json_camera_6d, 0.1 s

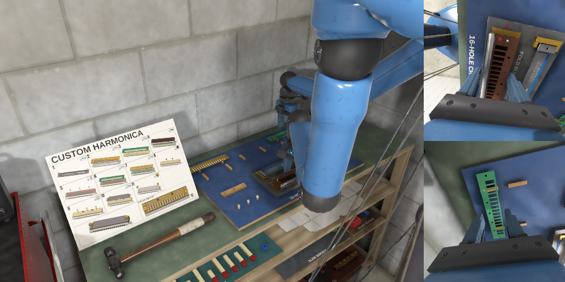R 337 -67 1446, 5 86 51, 52 41 -75, 46. L 299 124 1150, 5 86 51, -52 -41 74, 58. Base. Camera 757, -5 -86 -51
{"right": {"position": [0.337, -0.067, 1.446], "rotation": [0.853, -0.299, 0.429, 0.521, 0.415, -0.746], "gripper": 0.046}, "left": {"position": [0.299, 0.124, 1.150], "rotation": [-0.851, 0.303, -0.430, -0.524, -0.414, 0.745], "gripper": 0.058}, "base": [0.000, 0.000, 0.000]}

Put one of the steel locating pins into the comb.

{"right": {"position": [0.337, -0.067, 1.447], "rotation": [0.853, -0.299, 0.429, 0.521, 0.415, -0.746], "gripper": 0.046}, "left": {"position": [0.299, 0.120, 1.148], "rotation": [-0.850, 0.304, -0.430, -0.524, -0.412, 0.745], "gripper": 0.064}, "base": [0.000, 0.000, 0.000]}
